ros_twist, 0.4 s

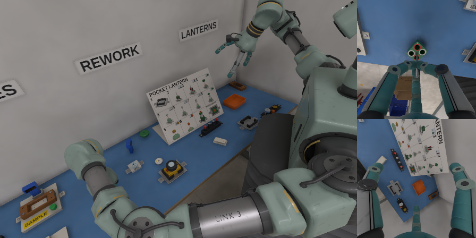R 386 -279 390, 49 -9 -87, 23 -95 23, 142, tips 0 -82 147, 71 41 147, -71 41 147. L 602 361 124, 0 0 -100, 29 -96 0, 0, tips 0 8 146, 5 -3 146, -7 -5 146. Base. Camera 190 499 717, 43 -65 -63, -87 -48 -10

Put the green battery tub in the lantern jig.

right_twist: {linear: {x: 0.000, y: 0.000, z: 0.000}, angular: {x: 0.00, y: 0.00, z: 0.00}}
right_gripper: {position: 0.142}
right_thumb: {thumb_x: 0.000, thumb_y: 0.000, thumb_z: 0.000}
right_index: {index_x: 0.000, index_y: 0.000, index_z: 0.000}
right_middle: {middle_x: 0.000, middle_y: 0.000, middle_z: 0.000}
left_twist: {linear: {x: -0.038, y: -0.054, z: 0.118}, angular: {x: 0.00, y: 0.00, z: -0.07}}
left_gripper: {position: 0.009}
left_thumb: {thumb_x: 0.000, thumb_y: 0.000, thumb_z: 0.000}
left_index: {index_x: 0.000, index_y: 0.000, index_z: 0.000}
left_middle: {middle_x: 0.000, middle_y: 0.000, middle_z: 0.000}
cmd_vel: {linear: {x: 0.000, y: 0.000}, angular: {z: 0.000}}
